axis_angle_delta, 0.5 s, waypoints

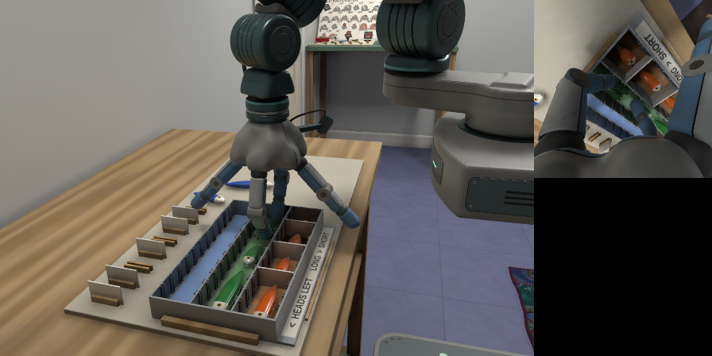R 412 223 44, 0 0 -100, 2 100 0, 40, tips 0 -30 157, 123 0 139, 0 30 158, -122 0 140. Base. Camera 235 796 370, 28 -88 -39, -96 -29 -4

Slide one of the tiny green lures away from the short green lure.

position: 2.2 0.8 2.3; rotation: -0.99 -0.09 -0.05 8.5; gripper: 2.6; thumb: 0.0 0.9 0.0; index: 0.1 0.0 -0.1; middle: 0.0 -0.8 0.0; ring: -0.1 0.0 -0.1
base: 0.0 0.0 0.0
